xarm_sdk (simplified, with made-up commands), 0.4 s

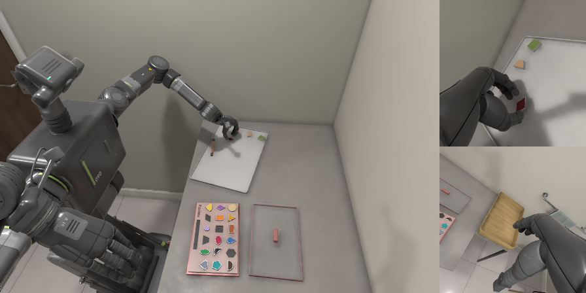R 312 -338 499, 0 0 -100, 100 0 0, 96, tips 15 -12 123, 21 106 124, 4 106 125, -13 107 122, -28 104 102. L 393 522 39, 0 0 -100, -63 -78 1, 28, tips 15 -25 124, 24 -68 126, 7 -68 126, -10 -40 66, -21 -39 60. Base. Camera 590 -538 1019, -17 70 -70, 98 19 -4
right.set_servo_cartesian([311.9, -338.3, 498.5, 179.9, 0.0, 90.0])
right.set_gripper_position(850)
right.move_thumb(15.0, -12.0, 123.1)
right.move_index(21.1, 105.6, 124.2)
right.move_middle(4.0, 106.3, 125.3)
right.move_ring(-12.5, 106.7, 121.6)
right.move_little(-28.1, 104.4, 102.2)
left.set_servo_cartesian([392.6, 521.6, 39.2, 179.7, 0.0, -38.7])
left.set_gripper_position(245)
left.move_thumb(14.7, -25.4, 124.4)
left.move_index(23.7, -68.0, 125.6)
left.move_middle(6.7, -68.1, 125.6)
left.move_ring(-9.7, -40.2, 66.3)
left.move_little(-21.0, -39.1, 59.5)
base.move(0.0, 0.0, 0.0)

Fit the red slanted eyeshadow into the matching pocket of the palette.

right.set_servo_cartesian([312.2, -338.5, 498.4, 179.9, 0.0, 90.0])
left.set_servo_cartesian([393.2, 521.5, 33.5, 180.2, 0.3, -37.3])
left.set_gripper_position(247)
left.move_thumb(14.9, -25.6, 124.5)
left.move_index(23.6, -67.4, 125.6)
left.move_middle(6.7, -67.7, 125.5)
left.move_ring(-9.7, -40.0, 65.6)
left.move_little(-20.8, -39.0, 59.6)
base.move(0.1, 0.0, 0.0)
